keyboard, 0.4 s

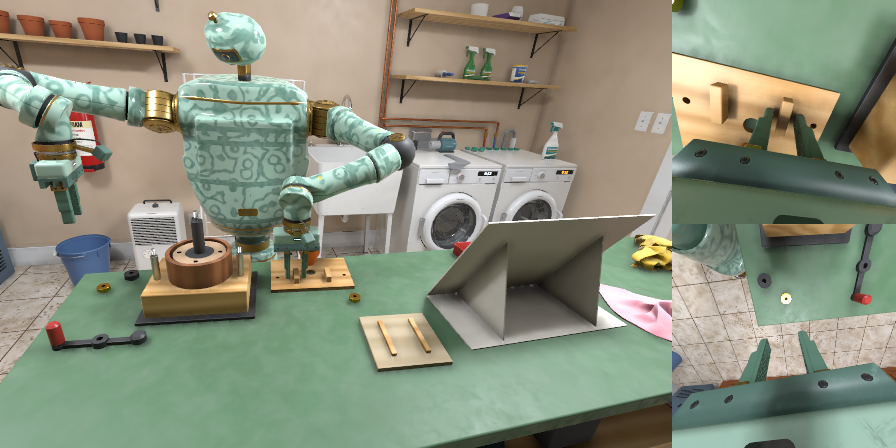R -547 299 688, 0 100 0, 36 0 -93, 40. L -76 466 771, 0 100 0, -98 0 -18, 30. Base. Camera 493, 2 39 92, 100 -6 0

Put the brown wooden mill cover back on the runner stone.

L> w1 x30
